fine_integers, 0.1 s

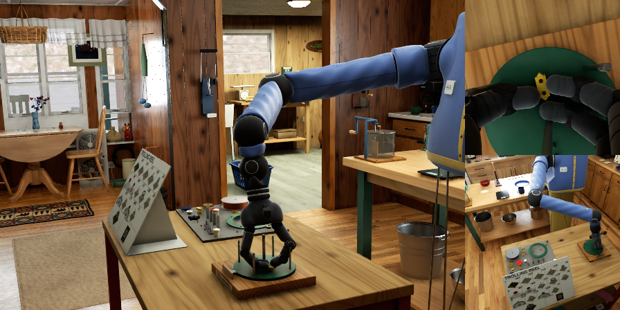R 752 137 883, -9 27 -96, 99 -2 -10, 2, tips 0 -14 159, 15 13 161, -15 8 158. Base. Camera 1013 1394 1396, -13 -98 -17, -99 14 -3
75160,13746,88265,-20727,-19965,-1804,219,0,-1425,15922,1517,1283,16082,-1517,805,15831,0,0,0

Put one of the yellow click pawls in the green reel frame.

75169,13702,88231,-20730,-19943,-1820,702,0,-1727,15923,1517,1586,16081,-1517,1156,15829,1,-4,1
